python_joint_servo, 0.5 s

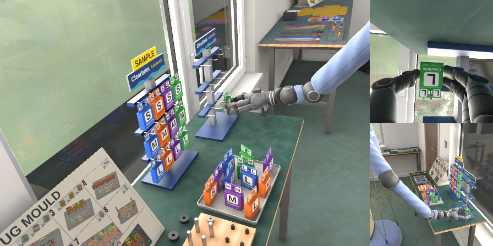R joints 48 51 -104 61 40 0 -2, 940 -546 67, 95 22 -24, -22 97 0, 49, tips 0 -36 176, 15 35 178, -15 35 178. Torso joints 917. Base. Camera 325 494 692, 57 -65 -50, -80 -59 -13
arm.servo_j([0.836, 0.893, -1.813, 1.065, 0.696, 0.003, -0.040])
arm.gripper.move(0.049)
arm.move_thumb(0.000, -0.036, 0.176)
arm.move_index(0.015, 0.035, 0.178)
arm.move_middle(-0.015, 0.035, 0.178)
torso.move(0.917)
base.move(0.000, 0.000, 0.000)

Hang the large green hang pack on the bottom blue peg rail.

arm.servo_j([0.828, 0.886, -1.809, 1.055, 0.708, 0.006, -0.040])
arm.gripper.move(0.053)
arm.move_thumb(0.000, -0.039, 0.177)
arm.move_index(0.015, 0.037, 0.178)
arm.move_middle(-0.015, 0.037, 0.178)
